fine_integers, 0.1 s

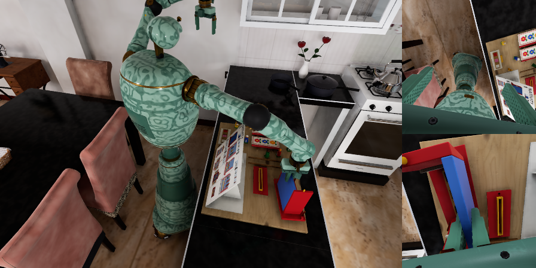R 135 -698 211, -1 0 -100, -60 80 1, 10. L 425 71 654, 4 0 -100, 0 -100 0, 110. Base. Camera -599 -796 1071, 55 49 -68, 66 -75 -1
13456,-69753,21129,9944,-29724,-69,984,42479,7119,65399,31391,37,607,11000,0,0,0

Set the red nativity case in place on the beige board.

13509,-69802,21410,9947,-29752,45,0,42500,7137,65379,31386,36,604,11000,1,2,0
